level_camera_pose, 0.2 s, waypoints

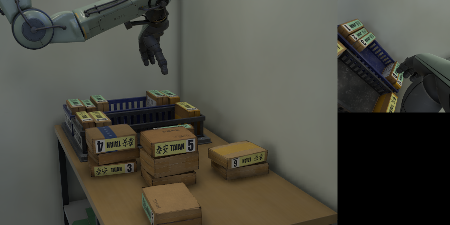R -42 255 1418, 23 97 9, -33 -1 94, 115, tips 20 -25 140, 28 137 142, 5 138 143, -16 139 138. Base. Camera 521, 0 27 96, 100 1 0
R490564605523597509467499594115t500500500i500500500m500500500r500500500 B500500500

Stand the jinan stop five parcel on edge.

R490576589525597509467500595115t500500501r500499500
